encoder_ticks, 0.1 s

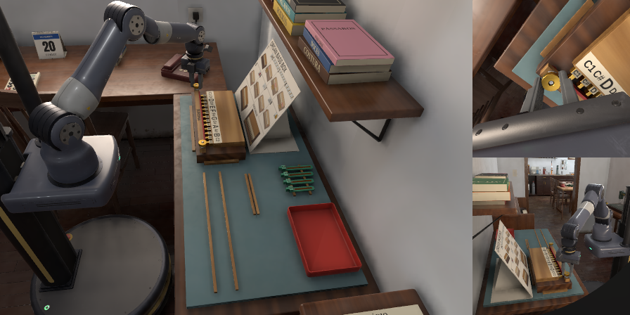R joints -49 60 48 0 72 168, 465 458 100, 0 -1 -100, 87 -49 1, 27. Torso joints 475. Base. Camera 444 -788 830, 12 72 -68, 99 -13 4
1495,2731,2595,2044,2866,3958,27,475,0,0,2048

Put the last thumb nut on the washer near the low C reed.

1495,2732,2593,2044,2868,3960,23,475,0,0,2048
